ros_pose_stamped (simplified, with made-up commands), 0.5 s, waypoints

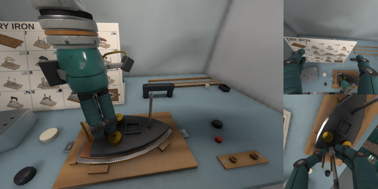R 346 55 66, -4 0 -100, -88 -47 4, 21, tips 0 -19 146, 12 19 146, -12 19 147. L 539 182 402, 50 -6 -86, -1 -100 6, 126, tips 0 75 145, 12 -74 147, -12 -74 147. Base. Head -8 32. Camera 197 -12 226, 84 -12 -53, -14 -99 0
right_pose: {position: {x: 0.3465, y: 0.0550, z: 0.0658}, orientation: {x: 0.858, y: -0.513, z: -0.020, w: 0.010}}
right_gripper: {position: 0.0210}
right_thumb: {thumb_x: 0.0000, thumb_y: -0.0194, thumb_z: 0.1458}
right_index: {index_x: 0.0115, index_y: 0.0187, index_z: 0.1461}
right_middle: {middle_x: -0.0115, middle_y: 0.0186, middle_z: 0.1468}
left_pose: {position: {x: 0.5387, y: 0.1825, z: 0.4025}, orientation: {x: 0.965, y: 0.002, z: 0.261, w: 0.030}}
left_gripper: {position: 0.1261}
left_thumb: {thumb_x: 0.0000, thumb_y: 0.0751, thumb_z: 0.1454}
left_index: {index_x: 0.0115, index_y: -0.0740, index_z: 0.1466}
left_middle: {middle_x: -0.0115, middle_y: -0.0741, middle_z: 0.1465}
base: {forward: 0.0000, left: 0.0000, turn_left: 0.000}
head: {pan: -0.140, tilt: 0.558}

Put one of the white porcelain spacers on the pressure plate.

right_pose: {position: {x: 0.3466, y: 0.0552, z: 0.0822}, orientation: {x: 0.858, y: -0.513, z: -0.021, w: 0.010}}
right_gripper: {position: 0.0254}
right_thumb: {thumb_x: 0.0000, thumb_y: -0.0217, thumb_z: 0.1457}
right_index: {index_x: 0.0115, index_y: 0.0214, index_z: 0.1471}
right_middle: {middle_x: -0.0115, middle_y: 0.0208, middle_z: 0.1468}
left_pose: {position: {x: 0.5386, y: 0.1825, z: 0.4026}, orientation: {x: 0.965, y: 0.002, z: 0.261, w: 0.030}}
head: {pan: -0.141, tilt: 0.556}
